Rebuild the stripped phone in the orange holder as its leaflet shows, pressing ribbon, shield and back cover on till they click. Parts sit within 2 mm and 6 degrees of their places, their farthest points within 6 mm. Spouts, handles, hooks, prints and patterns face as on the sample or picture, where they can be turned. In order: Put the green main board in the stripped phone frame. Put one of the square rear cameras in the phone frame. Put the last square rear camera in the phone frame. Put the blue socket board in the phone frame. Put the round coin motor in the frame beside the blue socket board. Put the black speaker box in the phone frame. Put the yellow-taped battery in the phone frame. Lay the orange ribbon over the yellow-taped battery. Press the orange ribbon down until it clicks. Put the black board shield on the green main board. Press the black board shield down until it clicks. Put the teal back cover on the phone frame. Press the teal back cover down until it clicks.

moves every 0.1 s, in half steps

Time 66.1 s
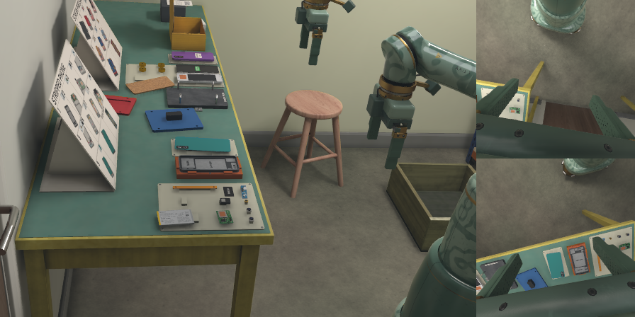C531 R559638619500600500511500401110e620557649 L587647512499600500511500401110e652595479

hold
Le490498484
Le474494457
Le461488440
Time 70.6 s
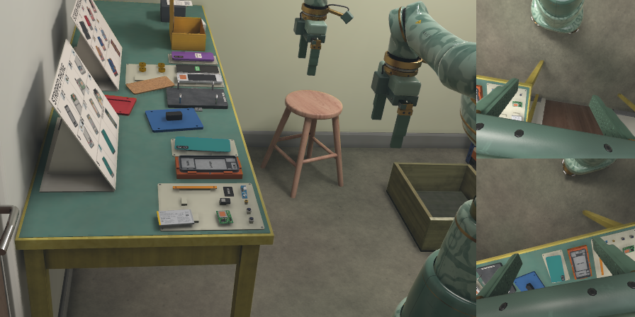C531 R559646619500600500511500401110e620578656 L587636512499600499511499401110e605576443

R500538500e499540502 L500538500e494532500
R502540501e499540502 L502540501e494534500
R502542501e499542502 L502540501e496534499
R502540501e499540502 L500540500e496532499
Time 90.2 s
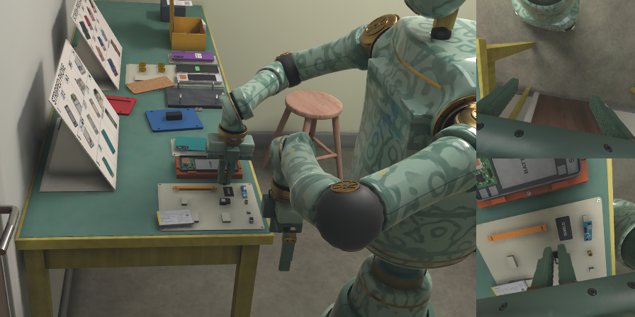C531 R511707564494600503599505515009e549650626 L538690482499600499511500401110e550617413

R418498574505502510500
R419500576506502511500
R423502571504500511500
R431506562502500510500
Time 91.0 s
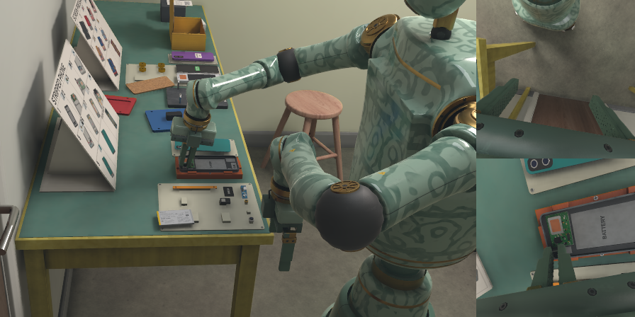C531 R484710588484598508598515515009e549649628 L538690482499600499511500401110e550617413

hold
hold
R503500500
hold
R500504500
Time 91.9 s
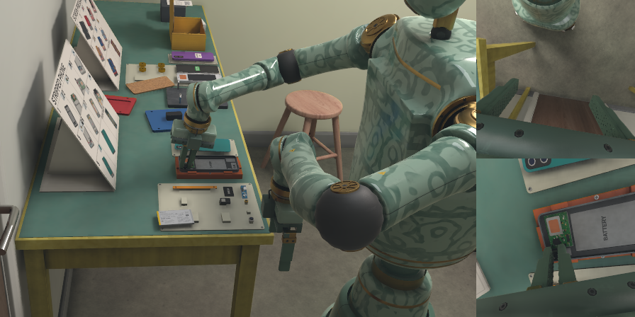C531 R484712588483598508598515516009e550649628 L538690482499600499511500401110e550617413

R505500497498500499505
hold
hold
hold
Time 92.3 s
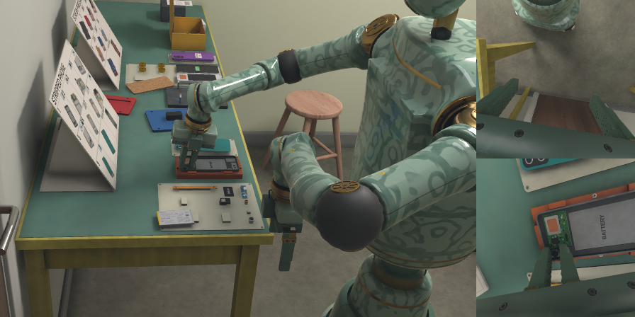C531 R485712587484598508598515515014e550649628 L538690482499600499511500401110e550617413

hold
R501486498
R507474492501500498505
R526472472500500497500
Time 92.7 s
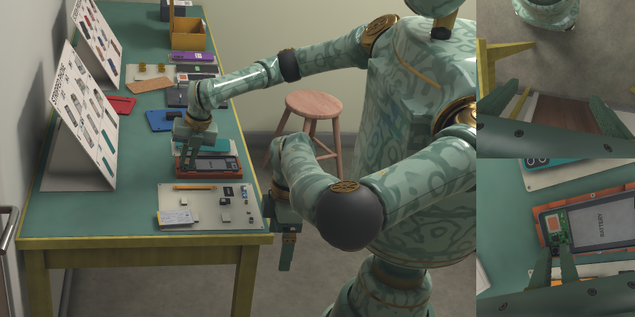C531 R485709587484598508598514515019e549648629 L538690482499600499511500401110e550617413

R549480450498500496500
R562490434498500493500e499512489
R568496427497500492500
R572500422495500490500
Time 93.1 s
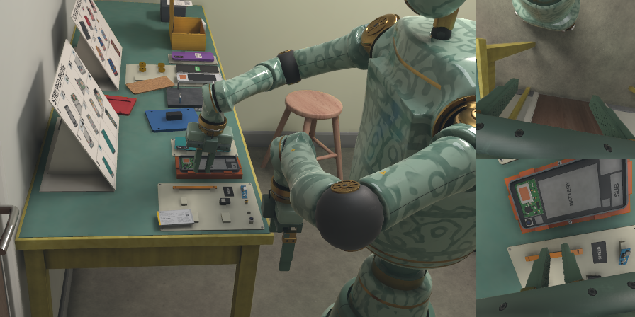C531 R497707573488599506598511515019e549650627 L538690482499600499511500401110e550617413

R572500422497500492500
R571500421497500492500
R571498424497500492500
R571498424497500492500
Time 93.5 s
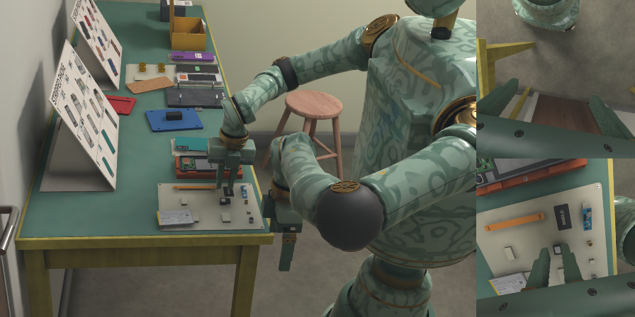C531 R513707557494600504599505515019e546653621 L538690482499600499511500401110e550617413

R571500424495500490500
R564508429497500492500
R555516439497500495500
R534522463498500496500e508528472
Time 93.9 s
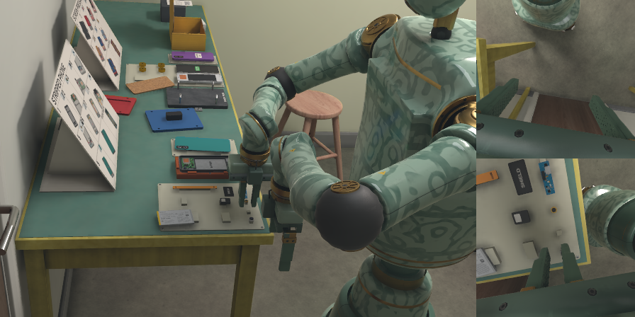C531 R525708543499600502599501515019e543657611 L538690482499600499511500401110e550617413

R515526486497500497500e513524488
R505518497e510512498
Re503504500
R500500500500500500500
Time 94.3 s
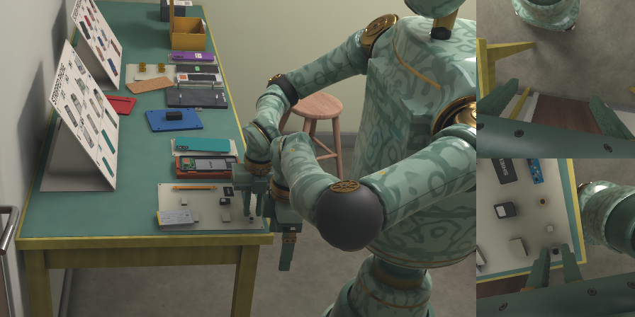C531 R529712539500600500599500515019e545660610 L538690482499600499511500401110e550617413

hold
hold
R502504501
R502508501
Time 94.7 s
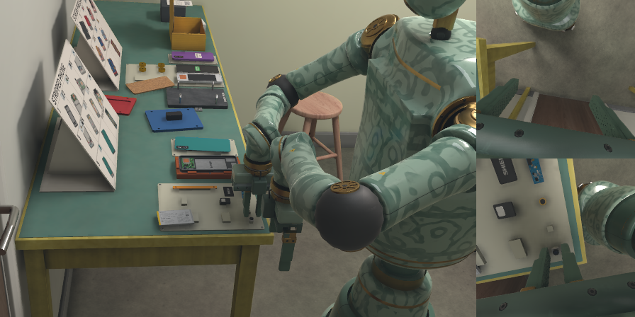C531 R529713539500600500599500515019e545661610 L538690482499600499511500401110e550617413

R500510500
R500508500
R500504500
hold
hold
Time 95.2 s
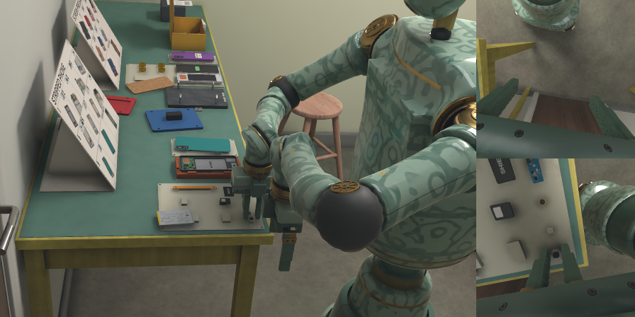C531 R529714539500600500599500515019e546661610 L538690482499600499511500401110e550617413

R500500500500500500490
hold
hold
hold
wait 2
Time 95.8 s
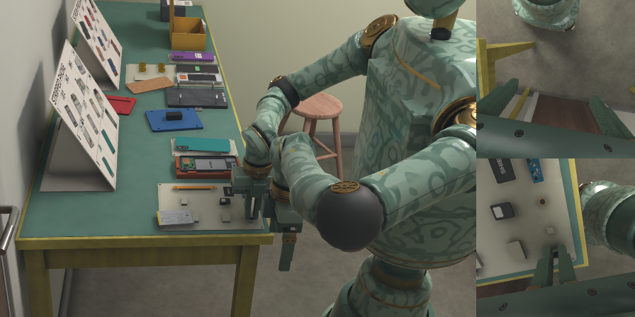C531 R529714539501600500599499515009e546661610 L538690482499600499511500401110e550617413

R502486501
R498472506
R482464524502500501500
R465464544502500504500
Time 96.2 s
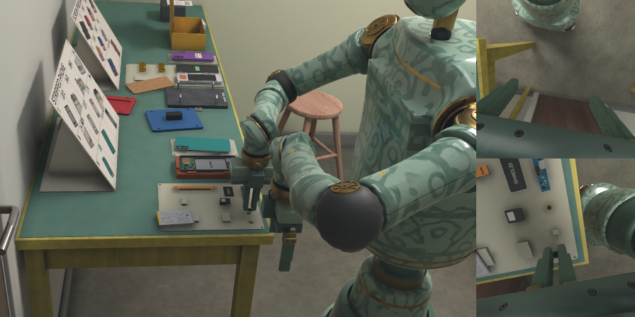C531 R526708543499600501599501515009e544658612 L538690482499600500511500401110e550617413

R449476562503500505500
R439492574505500507500
R434500580505500510500
R435500581505500510500e523488541
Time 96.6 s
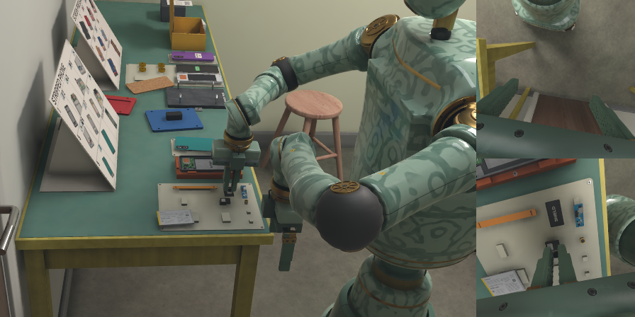C531 R514707557495600503599505515009e546653621 L538690482499600500511500401110e550617413

R435498581503500508500
R437500580503500508500
R435500579505500510500
R435500579505500510500
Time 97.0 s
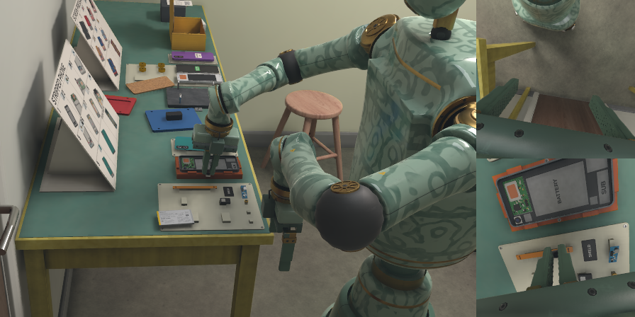C531 R498707576488599506598511515009e550650629 L538690482499600500511500401110e550617413

R440502573503500508500
R448506563502500507500
R468514541503500505500
R486520520
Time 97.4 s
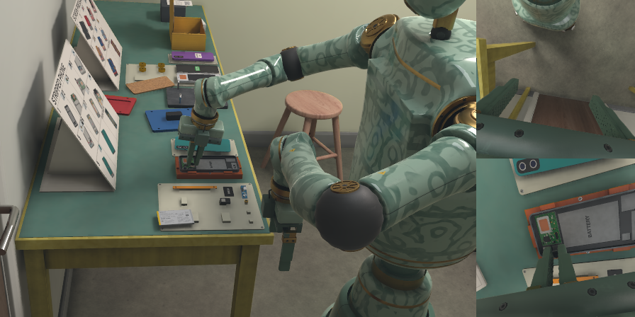C531 R489709588484598508598514516009e552648631 L538690482499600499511500401110e550617413

R496514505
R500504500
hold
hold
R500504500
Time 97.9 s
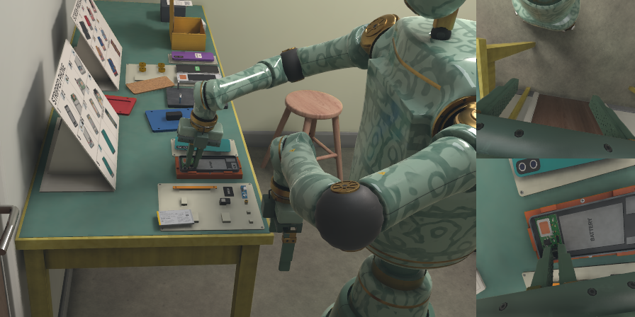C531 R488711588484598509598515516009e552649631 L538690482499600499511500401110e550617413

R500508500
R501506498
R503502497
R504500498
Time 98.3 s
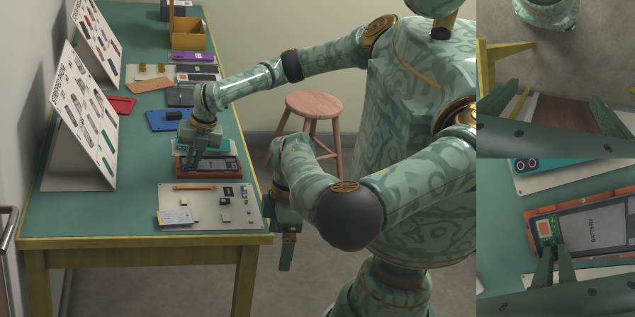C531 R488712588484598509598515516009e552650630 L538690482499600499511500401110e550617413

R504500498500502500504
hold
hold
hold
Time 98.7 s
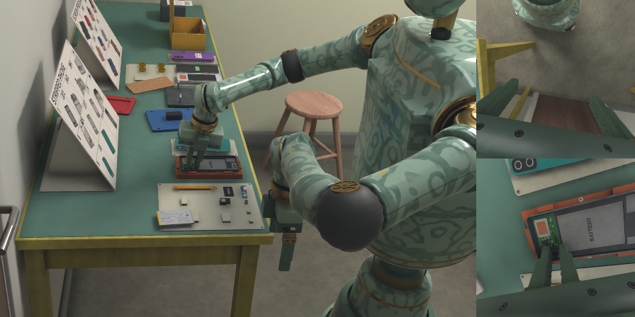C531 R489712588484598509598515515013e552650630 L538690482499600499511500401110e550617413

R503486497
R510474495501500498510
R533472483507500498500
R560480467512500495500
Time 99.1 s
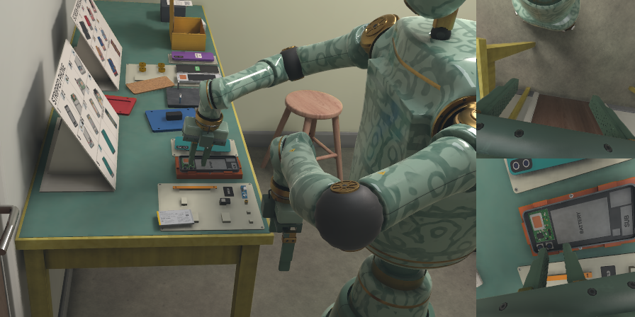C531 R494707585485598512598513515023e552648631 L538690482499600499511500401110e550617413

R579490454516502493500
R587498448518502492500
R591500446518502492500
R590502448516502490500
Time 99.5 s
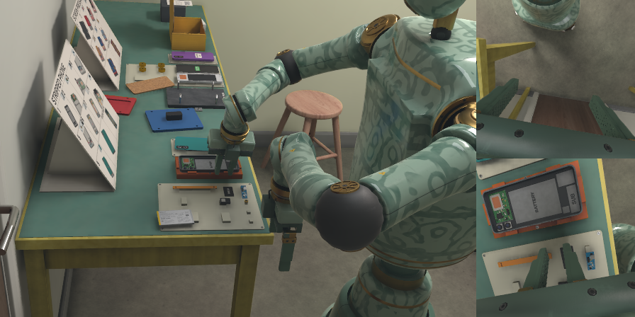C531 R510707576490597523599507515023e549650627 L538690482499600499511500401110e550617413

R581510451516502490500
R569520459515502492500
R542528476510500495500
R519528490
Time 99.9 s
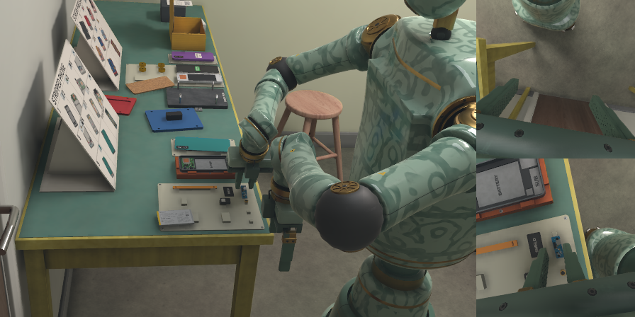C531 R524711567495594533599501515023e544652620 L538690482499600499511500401110e550617413

R507518498e510516495
Re507510498
hold
hold
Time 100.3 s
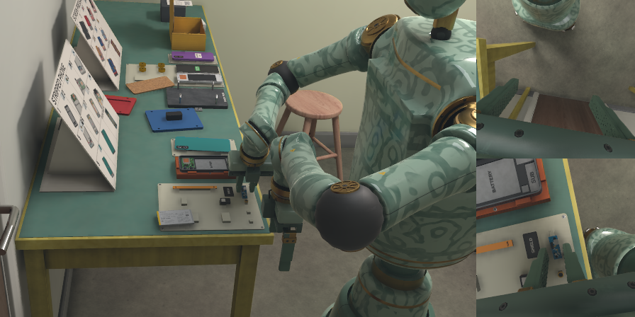C531 R525713567495594533599500515023e546654619 L538690482499600499511500401110e550617413

R500504503500502500500
R500510506
R500512506
R500510503
